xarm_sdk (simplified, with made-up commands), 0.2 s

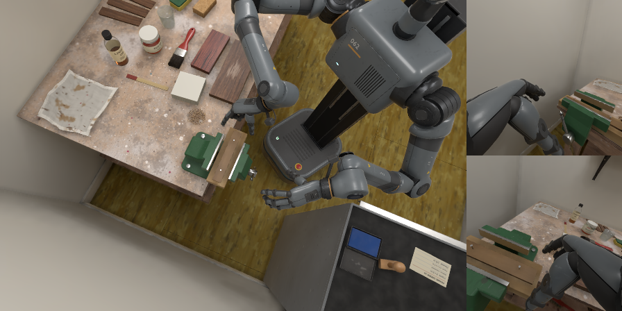R 534 -97 1006, 27 18 -94, 53 -85 -1, 63, tips 17 -8 123, 28 100 125, 6 44 75, -13 40 66. L 549 153 1045, 25 -65 -71, -97 -16 -20, 96, tips 17 13 122, 29 -106 123, 6 -107 125, -18 -107 121. Camera 774 172 1853, -19 -21 -96, -83 55 4
right.set_servo_cartesian([534.3, -96.9, 1005.7, -179.3, -19.2, 31.8])
right.set_gripper_position(561)
right.move_thumb(17.0, -7.9, 123.4)
right.move_index(28.4, 100.0, 125.2)
right.move_middle(5.6, 43.8, 75.0)
right.move_ring(-13.1, 40.2, 65.9)
left.set_servo_cartesian([548.9, 152.8, 1045.2, -164.5, -42.2, -91.4])
left.set_gripper_position(850)
left.move_thumb(16.9, 12.7, 121.9)
left.move_index(29.1, -106.0, 123.5)
left.move_middle(5.6, -106.9, 124.6)
left.move_ring(-18.0, -107.0, 121.0)

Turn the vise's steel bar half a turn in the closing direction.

right.set_servo_cartesian([532.4, -120.9, 1033.0, -179.2, -19.1, 31.7])
right.set_gripper_position(562)
right.move_thumb(17.0, -8.6, 123.2)
right.move_index(28.2, 100.2, 125.1)
right.move_middle(5.6, 44.4, 75.6)
right.move_ring(-13.2, 39.8, 66.1)
left.set_servo_cartesian([537.0, 127.0, 1021.7, -160.3, -50.1, -94.0])
